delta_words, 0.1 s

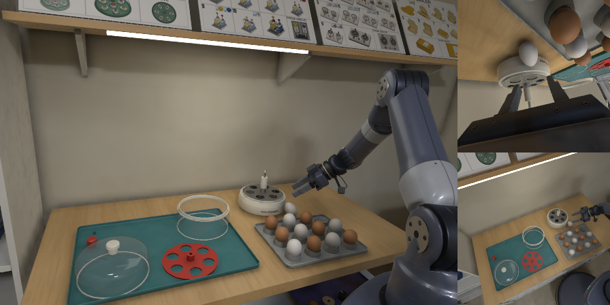R 279 432 996, -73 67 16, -18 4 -98, 55. Base. Camera 540, 2 29 96, 100 -7 0

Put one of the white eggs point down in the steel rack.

R down 27 near 1 cw 2 tipleft 1 B500500500
